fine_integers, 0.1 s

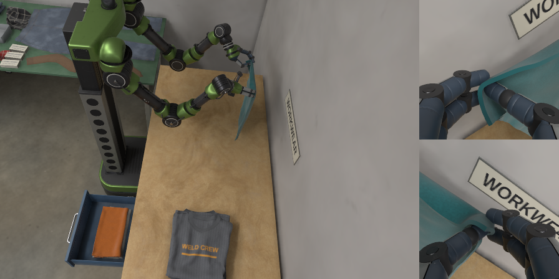R 738 -151 1266, 91 10 -39, 32 -78 54, 0, tips 0 -6 145, 12 5 148, -12 4 147. L 748 73 1276, 90 -17 -39, -38 -75 -55, 0, tips 0 3 141, 12 -8 145, -12 -6 144. Base. Camera 383 -1261 2432, 9 56 -82, 99 -1 10
73803,-15058,126619,22453,8710,15340,0,0,-642,14547,1151,528,14766,-1152,394,14664,74774,7260,127647,-22292,9767,-15704,0,0,337,14098,1151,-818,14463,-1152,-636,14435,0,0,0

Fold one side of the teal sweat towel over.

73798,-15063,126626,22448,8715,15334,0,0,2200,12774,1151,-1914,13323,-1151,-1798,13465,74767,7261,127657,-22299,9759,-15708,0,0,-1389,13055,1151,848,13670,-1152,862,13701,0,1,0
